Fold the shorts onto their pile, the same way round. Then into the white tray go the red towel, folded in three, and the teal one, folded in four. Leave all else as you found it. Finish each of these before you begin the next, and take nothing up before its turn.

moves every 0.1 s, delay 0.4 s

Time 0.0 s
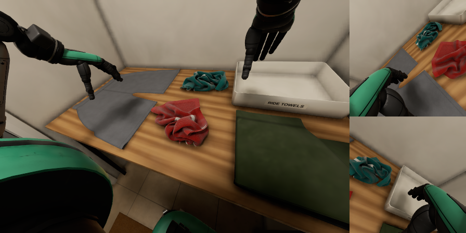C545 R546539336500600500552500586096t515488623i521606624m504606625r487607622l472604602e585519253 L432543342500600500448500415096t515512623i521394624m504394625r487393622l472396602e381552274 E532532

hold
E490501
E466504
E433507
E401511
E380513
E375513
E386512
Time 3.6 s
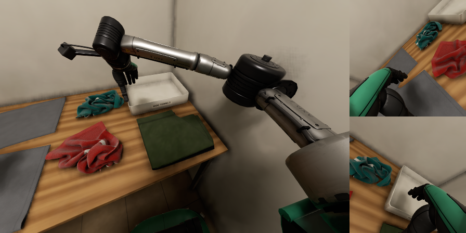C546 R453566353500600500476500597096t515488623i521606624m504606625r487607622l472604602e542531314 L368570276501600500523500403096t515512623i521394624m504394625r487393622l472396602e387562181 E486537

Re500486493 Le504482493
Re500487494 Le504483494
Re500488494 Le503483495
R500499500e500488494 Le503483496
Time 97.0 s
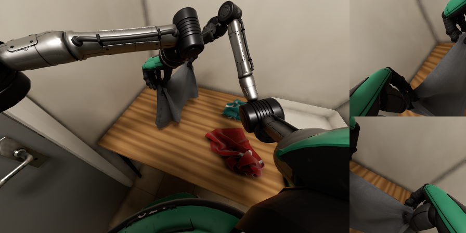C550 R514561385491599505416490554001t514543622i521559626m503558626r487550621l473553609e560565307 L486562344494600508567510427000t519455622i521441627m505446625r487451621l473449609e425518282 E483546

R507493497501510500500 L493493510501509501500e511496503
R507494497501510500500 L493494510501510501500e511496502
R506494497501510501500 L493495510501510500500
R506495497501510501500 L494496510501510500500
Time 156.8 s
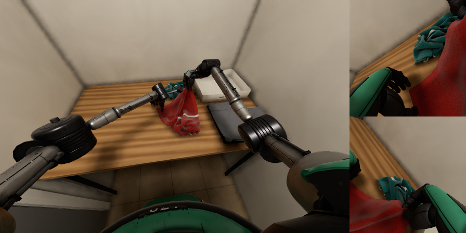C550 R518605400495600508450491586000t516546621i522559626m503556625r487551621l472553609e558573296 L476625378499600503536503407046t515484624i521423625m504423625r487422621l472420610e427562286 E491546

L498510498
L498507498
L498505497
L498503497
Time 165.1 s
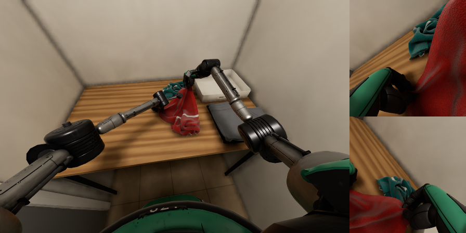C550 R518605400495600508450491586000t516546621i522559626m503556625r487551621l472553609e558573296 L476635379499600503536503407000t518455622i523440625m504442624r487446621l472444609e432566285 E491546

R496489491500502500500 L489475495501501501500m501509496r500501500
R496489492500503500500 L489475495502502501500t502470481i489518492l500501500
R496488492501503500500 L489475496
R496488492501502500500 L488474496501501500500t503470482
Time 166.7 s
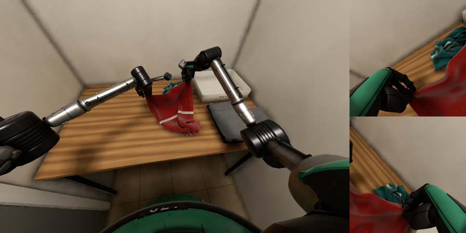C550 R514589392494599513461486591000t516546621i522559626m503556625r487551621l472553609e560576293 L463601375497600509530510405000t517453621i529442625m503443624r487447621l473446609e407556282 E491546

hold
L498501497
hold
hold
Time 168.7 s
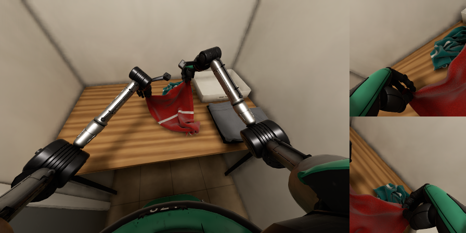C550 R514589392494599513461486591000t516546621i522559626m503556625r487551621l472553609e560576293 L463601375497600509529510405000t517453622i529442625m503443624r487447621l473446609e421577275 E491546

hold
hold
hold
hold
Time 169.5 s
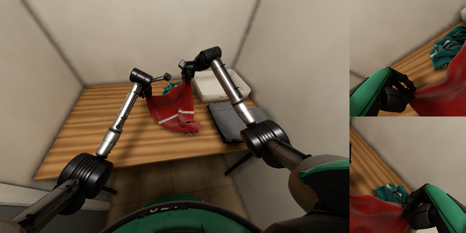C550 R514589392494599513461486591000t516546621i522559626m503556625r487551621l472553609e560576293 L463601375497600509530510405000t517453622i529442625m503443624r487447621l473446609e435585270 E491546

R493492492501502500500 L491488495502501500500e494489511
R490489490502502500500 L487483494503502500500e488488511
R488486489503502500500 L484478493503502501500e483485512
R487484488503502501500 L483475493503502501500e479482513
R485483487502502501500 L482475492504502500500e480481512
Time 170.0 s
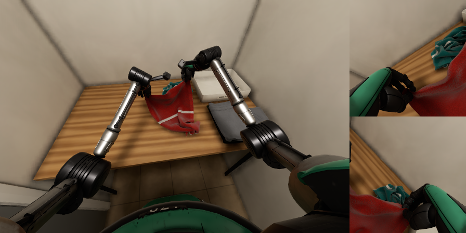C550 R513587391494599514462485591000t516546621i522559626m503556625r487551621l472553609e560576293 L462599374496599510529511405000t517453622i529442625m503443624r487447621l473446609e433584271 E491546

R485483487503502501500 L481475492504502500500e487485509
R485482488503503501500 L481475492504502500500e494489508
R484482488503503501500 L482476492504502501500
R484481488503503501500 L481476492504502501500
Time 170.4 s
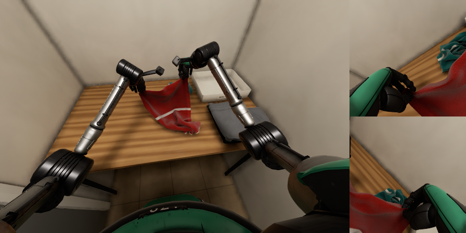C550 R509581387493598518465481592000t516547621i522559626m503556625r487551621l472553609e559577292 L456589372495599515526516405000t517453622i529442625m503443624r487447621l473446609e422581271 E491546

R484482488504502501500 L480476491504502500500
R483482488504502501500 L480477491504502500500
R483481488503503500500 L480477491504501501500
R482481488503503500500 L480477492504501501500
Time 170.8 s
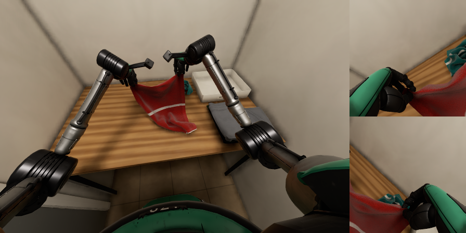C550 R502572383492597523470476592000t516547621i522559626m503556625r487551621l472553609e557577293 L448578370494597522523522405000t517453621i529442626m503443624r487447621l473446609e412579270 E491546

R482482488504503501500 L479477492504502501500
R482481488504503501500 L479478491505502500500
R481481488504503501500e503491506 L479478491505502500500
R480481488505502501500e508487509 L478479491505501501500
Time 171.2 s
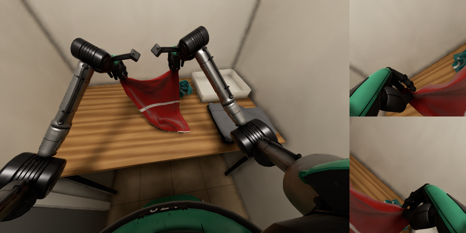C550 R496564379492596528474471592000t516547621i522559626m503556625r487551621l472553609e553576294 L440567367493596528521528406000t517453621i529442626m503443625r487447621l473446609e407577268 E491546

R481481489505503501500e505488508 L478479491505501501500
R480481489504503501500e504487508 L478479491505502500500
R479480489504503501500e504484509 L478479491505502500500
R479480488505503501500e506482510 L477480490505501500500
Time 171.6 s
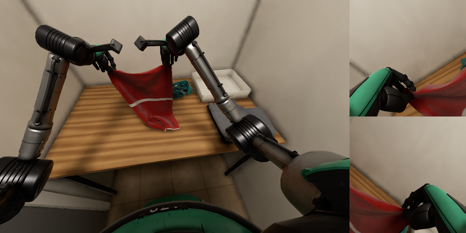C550 R488556374492593535478464591000t516547621i522559626m503556625r487551621l472553609e549574296 L432557364493594535517535408000t517452621i529442626m503443625r487447621l473446609e401576266 E491546

R479480488505502501500e505482510 L477481490505501500500
R480482490505502500500e504483509 L479482491505501501500
R482484491504502500500e505483508 L481484492504501501500
R486488493503502501500e508486506 L484488493503501500500
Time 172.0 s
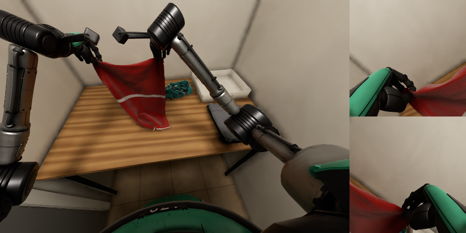C550 R480547370492590542483457589000t516547621i522559626m503556625r487551621l472553609e547567300 L423547361493590542515543411000t517452621i529442626m503443625r487447621l473446609e396574263 E491546

R490491495502501501500e510490504 L488492495503501500500
R494496496e511496502 L493497497
Lr500501500
R498501499500500500500 L498502498
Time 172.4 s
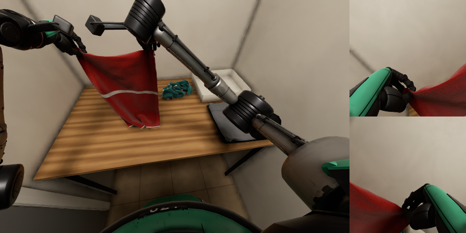C550 R473539367493587548486451586000t516547621i522559626m503556625r487551621l472553609e544559304 L415539359492587548513549414000t517452621i529442626m503443625r487447621l473446609e391572260 E491546

hold
hold
L498502498500500499500
hold
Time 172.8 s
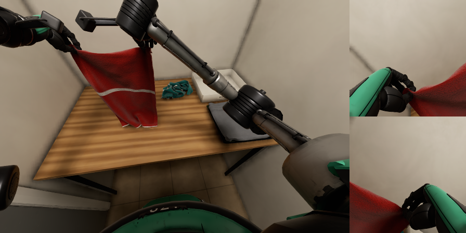C550 R471537366493587549487450586000t516547621i522559626m503556625r487551621l472553609e543555306 L413537358492586550512550415000t517452621i529442626m503443625r487448621l473446609e390572259 E491546

R498501499
hold
hold
L497501498
hold
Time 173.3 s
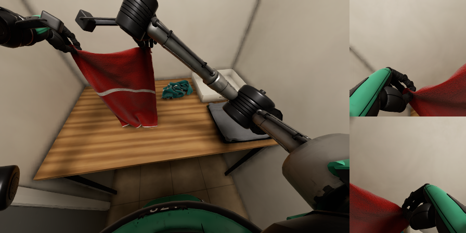C550 R471537366493587550487450586000t516547621i522559626m503556625r487551621l472553609e543555306 L414537358492586550513550414000t517452621i529442626m503443625r487448621l473446609e390572259 E491546

hold
R498499498 L498500498
R498494498e507503495 L498496498e508488513
R498487498e503500492 L498489497e510482512
R498481498e503494490 L498481496e512476512
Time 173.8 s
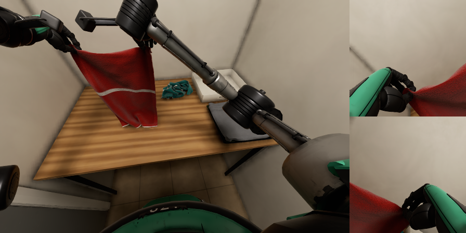C550 R471537366493587549487450586000t516547621i522559626m503556625r487551621l472553609e543555306 L413537358492586550513550414000t517452621i529442626m503443625r487448621l473446609e390572259 E491546

R499478497e503490491 L498478497e513473514
R499473498501501500500e502486492 L498474498e513470516
R498477499e504486493 L498478499e512472514
R498480500e507486494 L498481499e511474512
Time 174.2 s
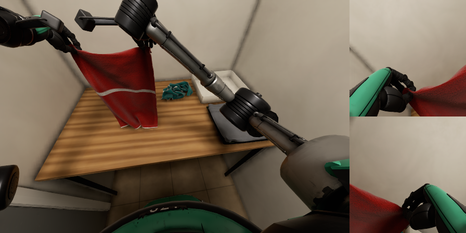C550 R471537367493587549487450586000t516547621i522559626m503556625r487551621l472553609e541557305 L413536358492586550513550415000t517452621i529442626m503443625r487448621l473446609e390571259 E491546

R498482500e508487494 L498484499e511475512
R498481499e507486495 L498483498e512475512
R498481498e507486495 L497482498e512475512
R498480498e507486495 L497481498e511474513
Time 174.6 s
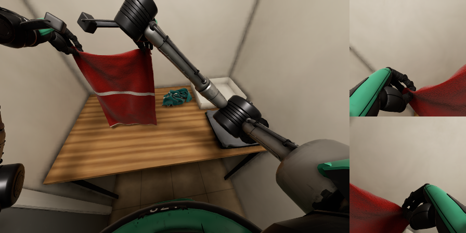C548 R470536369493586550488449585000t516547621i522559626m503556625r487551621l472553609e536560304 L413535361492586550513550415000t517452621i529442626m503443625r487448621l473446609e391571262 E491546

R498481499e507486495 L498483498e511474513
R499481500e506486495 L498482498e512474513
R498481499e506486495 L497482499e512474514
R498482499e505487495 L497482499e512474514
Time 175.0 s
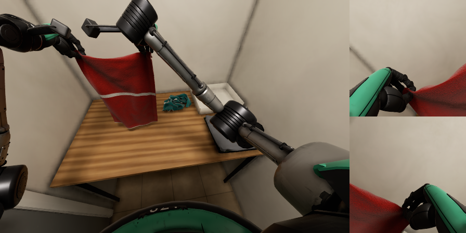C547 R470537371493586550488449585000t516547621i522559626m503556625r487551621l472553609e534562303 L412536363492586550513550415000t517452621i529442626m503443625r487448621l473446609e392572263 E491546

R498484499e505489495 L498485498e512477513
R498489499e505493494 L498490498e512480512
R498496498e504500495 L498497498e511488513
Re506504498 Le511494515
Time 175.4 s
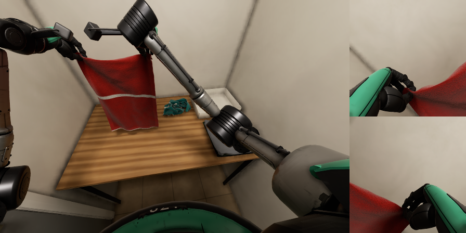C546 R469537372493586550488449585000t516547621i522559626m503556625r487551621l472553609e531565302 L412537364492586550513550415000t517452621i529442626m503443625r487448621l473446609e392573263 E491546

hold
hold
hold
hold
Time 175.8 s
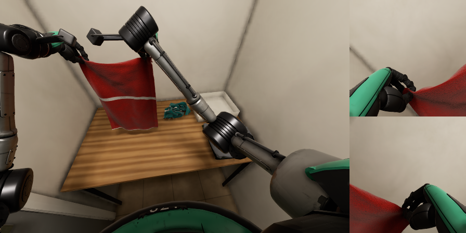C546 R469539372493586550488449585000t516547621i522559626m503556625r487551621l472553609e528568299 L412539364492586550513550415000t517452621i529442626m503443625r487448621l473446609e393574263 E491546

hold
hold
R498500499 E507496
E528484
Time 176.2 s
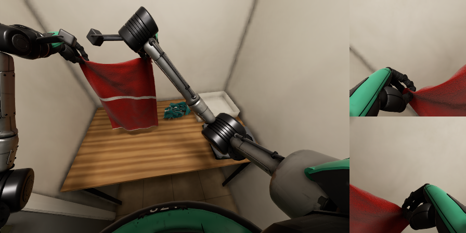C546 R469539372493586550488449585000t516547621i522559626m503556625r487551621l472553609e528569299 L412539364492586550513550415000t517452621i529442626m503443625r487448621l473446609e393574263 E491546

E553469
E567460
E560464
hold
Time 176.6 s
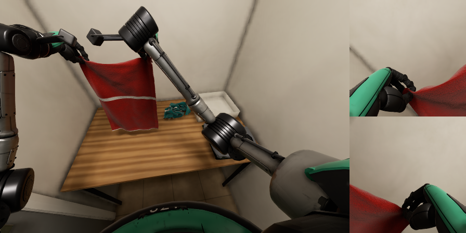C546 R470539372493586550488449585000t516547621i522559626m503556625r487551621l472553609e528569299 L413539365493586550512550414000t517452621i529442626m503443625r487448621l473446609e393574264 E492546

hold
R498501499499500500500
hold
hold
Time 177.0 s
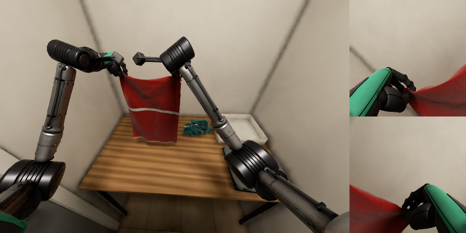C538 R504542373505586550509449586000t516547621i522559626m503556625r487551621l472553609e543571288 L446542379504586550492550414000t517452621i529442626m503443625r487448621l473446609e403577285 E505538

R498500499
hold
hold
hold
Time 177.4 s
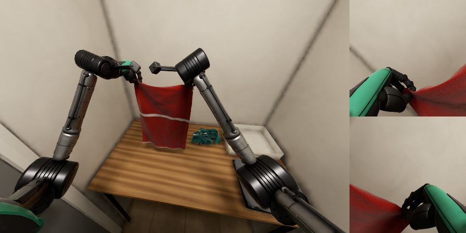C536 R512543372508587549514450585000t516547621i522559626m503556625r487551621l472553609e546572285 L455542381508586550487550415000t517452621i529442626m503443625r487448621l473446609e407578290 E509536

hold
hold
hold
hold
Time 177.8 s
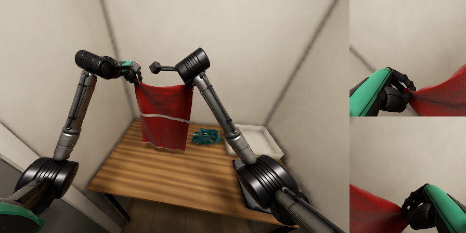C536 R513543372508587549514450585000t516547621i522559626m503556625r487551621l472553609e546572285 L455542381508586550486550415000t517452621i529442626m503443625r487448621l473446609e407578291 E509535

hold
hold
hold
hold
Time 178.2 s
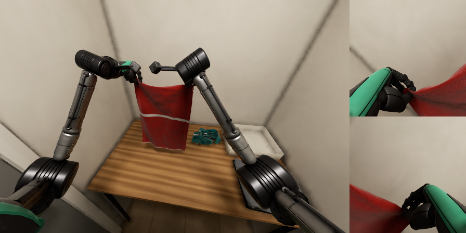C536 R513543372508587549514450585000t516547621i522559626m503556625r487551621l472553609e546572285 L455542381508586550486550415000t517452621i529442626m503443625r487448621l473446609e407578291 E509535

hold
hold
hold
hold
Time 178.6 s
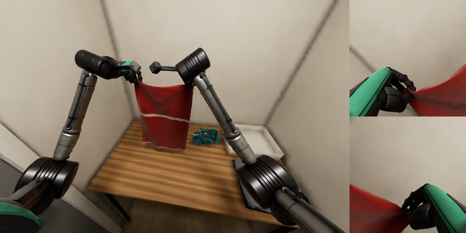C536 R513543372508587549514450585000t516547621i522559626m503556625r487551621l472553609e546572285 L455542381508586550486550415000t517452621i529442626m503443625r487448621l473446609e407578291 E509535

hold
B502503500
B507514500
B513528499
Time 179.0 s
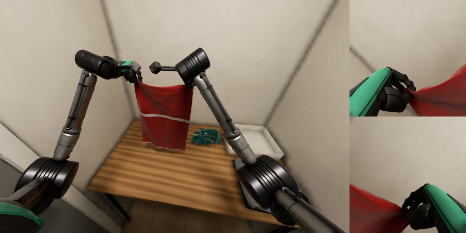C536 R513543372508587549514450585000t516547621i522559626m503556625r487551621l472553609e546572285 L455542381508586550486550415000t517452621i529442626m503443625r487448621l473446609e407578291 E509535

B517538499
B518539500
B514532501
B507517502
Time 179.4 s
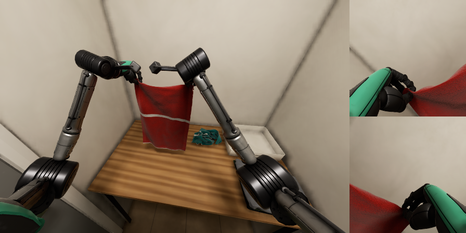C535 R512542372508586550515450585000t516547621i522559626m503556625r487551621l472553609e545572285 L455541382507586550486551415000t517452621i529442626m503443625r487448621l473446609e406578291 E509535

hold
hold
hold
hold
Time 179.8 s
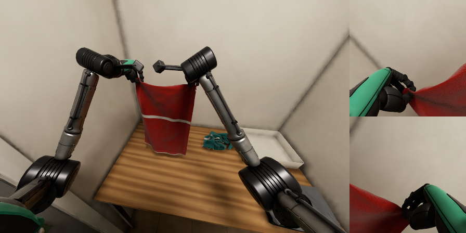C537 R517544368509587548513451586000t516547621i522559626m503556625r487551621l472553609e560572274 L460545378509587548488549414000t517452621i529442626m503443625r487448621l473446609e420576282 E509536

hold
hold
hold
hold
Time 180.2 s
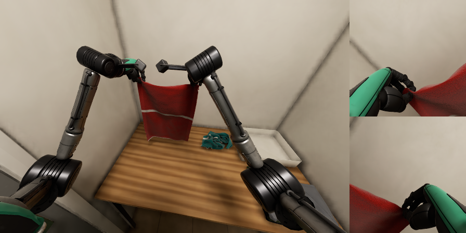C536 R518541368507586550515450585000t516547621i522559626m503556625r487551621l472553609e551573282 L460540377507586551486551415000t517452621i529442626m503443625r487448621l473446609e410577291 E509535

R507497491501500500500
R506499493 L505498493 B500500500
R501501498500500500500
hold
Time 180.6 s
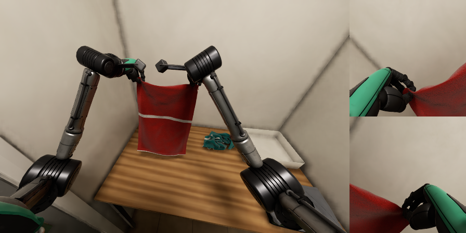C537 R518543368509587549514451586000t516547621i522559626m503556625r487551621l472553609e557573277 L461543377508587549487550414000t517452621i529442626m503443625r487448621l473446609e416576285 E509536

R496502502 L496503502
R500501501e503493504 L500502501
R506502502e508491505 L505501502
R510503507e513488506 L508502507
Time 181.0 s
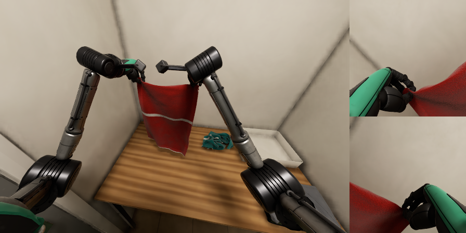C536 R518542368508587549514450586000t516547621i522559626m503556625r487551621l472553609e554573279 L460542377508586550486550415000t517452621i529442626m503443625r487448621l473446609e413577288 E509535

R511505512e515486506 L509505512
R511507517e516485506 L509508517
R510509519e515484506 L509509519
R511508519e514484505 L509508519
